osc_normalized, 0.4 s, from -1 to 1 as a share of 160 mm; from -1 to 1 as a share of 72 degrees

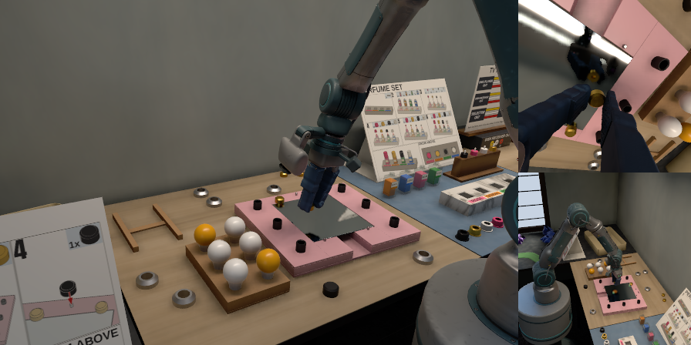R 488 106 80, 5 22 -97, -29 94 20, 21. Base. Camera -226 569 514, 83 -40 -39, -42 -91 4

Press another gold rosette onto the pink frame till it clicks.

[-0.432, 0.018, -0.030, 0.000, 0.002, 0.033, 1.00, 0.000, 0.000, 0.000]
